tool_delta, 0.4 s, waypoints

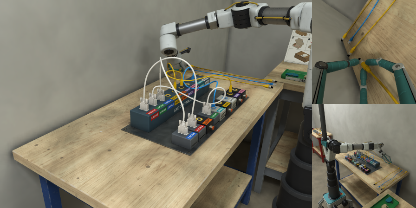R 137 474 1532, 27 63 73, -21 78 -59, 17, tips 0 -19 200, 11 4 201, -12 5 201. Base. Camera 532, 0 41 91, 100 0 0

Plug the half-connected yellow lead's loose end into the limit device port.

R482494430462482480485t500500500i490499497m511499497 B500500500
